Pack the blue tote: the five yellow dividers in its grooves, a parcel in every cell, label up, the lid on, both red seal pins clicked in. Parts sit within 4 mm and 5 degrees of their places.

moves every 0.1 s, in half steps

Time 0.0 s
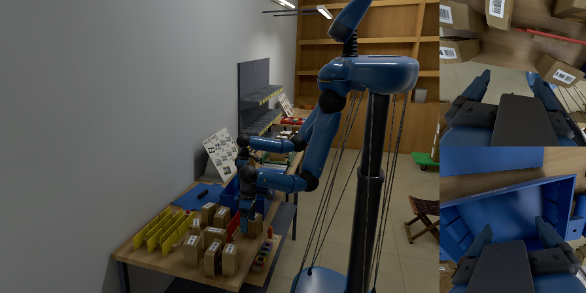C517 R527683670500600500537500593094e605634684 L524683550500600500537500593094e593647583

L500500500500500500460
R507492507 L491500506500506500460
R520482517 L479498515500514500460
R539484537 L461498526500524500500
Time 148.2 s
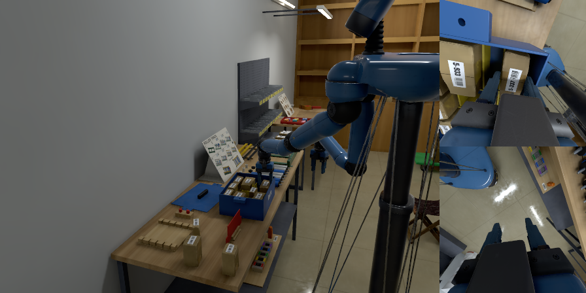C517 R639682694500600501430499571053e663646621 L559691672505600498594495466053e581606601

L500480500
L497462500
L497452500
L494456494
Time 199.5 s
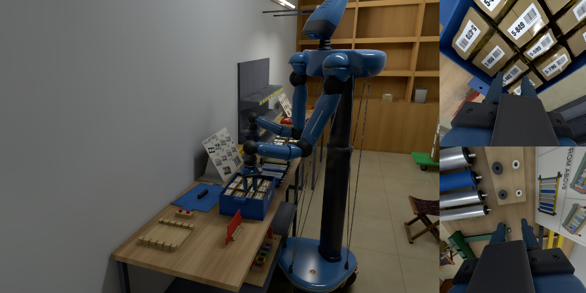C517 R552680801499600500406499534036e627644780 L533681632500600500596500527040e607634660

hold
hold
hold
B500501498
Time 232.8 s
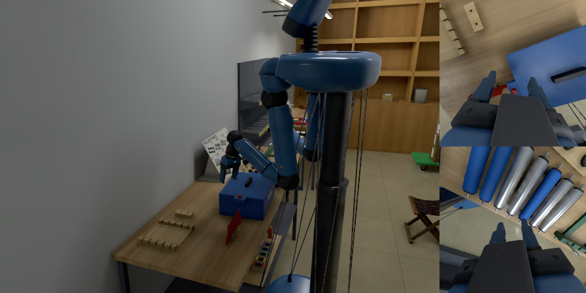C517 R594680741500600501467499595036e623644670 L504663627485598511577505564070e570642577

hold
hold
hold
hold
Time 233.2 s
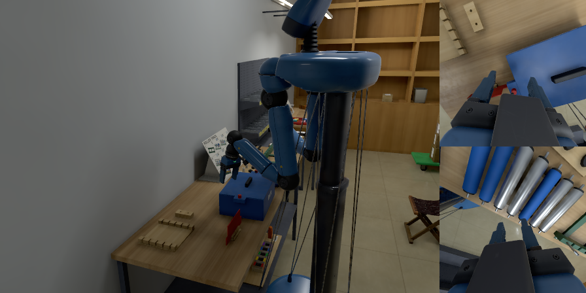C517 R594680741500600501467499595036e623644670 L504663627485598511577505564070e570642577

hold
hold
hold
hold
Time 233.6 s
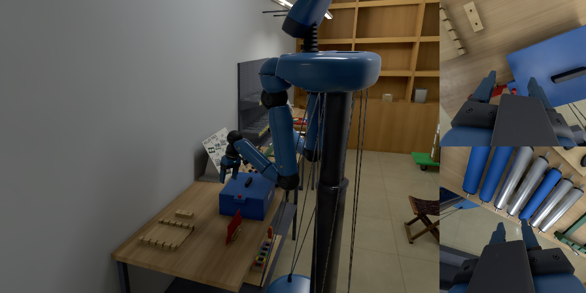C517 R594680741500600501467499595036e623644670 L504663627485598511577505564070e570642577

done
